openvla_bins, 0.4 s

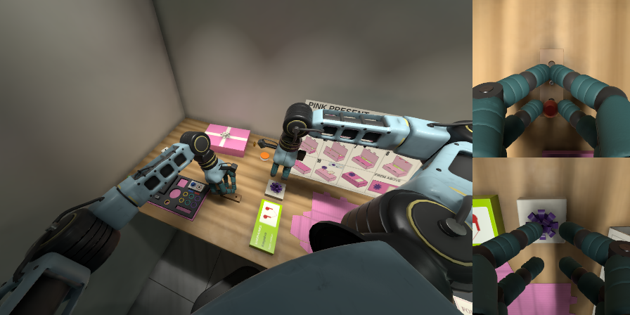R 152 52 560, -1 66 75, 36 -70 62, 13, tips 19 -15 131, 19 14 131, -19 15 131, -19 -15 131. L -28 115 578, 41 71 58, -36 70 -61, 0, tips 19 5 131, 19 -8 131, -19 -15 131, -19 14 131. Base. Head -29 49. Camera 565, 0 -66 -75

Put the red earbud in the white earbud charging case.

128 128 128 128 128 128 30 128 128 128 128 128 128 128 128 128 128 128 128 73 110 121 128 128 128 0 128 128 128 128 129 127 128 128 128 128 128 128 128 128 128 128 128
